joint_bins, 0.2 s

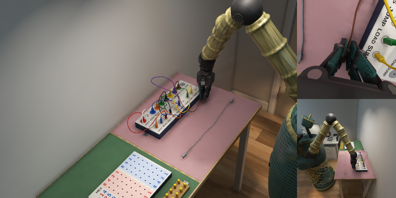R joints 145 -2 -26 120 37 -34 48, 606 -407 52, 2 6 -100, 98 -19 1, 10. Torso joints 520. Base. Camera 189 974 1270, 37 -67 -65, -90 -42 -9

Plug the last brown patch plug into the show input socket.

140 144 123 124 144 113 144 0 128 128 128 128
